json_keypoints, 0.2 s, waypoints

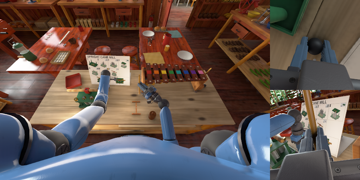R 508 -38 1047, 70 71 9, 72 -69 -7, 10. L 611 292 817, -6 20 -98, 97 26 0, 29. Base. Head 0 57. Camera 100 0 1604, 54 0 -84, 0 -100 0
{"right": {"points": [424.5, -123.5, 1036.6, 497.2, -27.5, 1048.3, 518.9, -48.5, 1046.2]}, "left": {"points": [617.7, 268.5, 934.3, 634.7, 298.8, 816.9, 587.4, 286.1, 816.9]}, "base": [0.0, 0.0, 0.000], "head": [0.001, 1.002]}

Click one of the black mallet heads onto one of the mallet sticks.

{"right": {"points": [424.2, -123.5, 1036.9, 500.4, -30.9, 1048.3, 515.0, -45.0, 1046.9]}, "left": {"points": [617.5, 268.5, 934.4, 620.6, 295.0, 817.0, 601.3, 289.8, 817.0]}, "base": [0.0, 0.2, 0.000]}
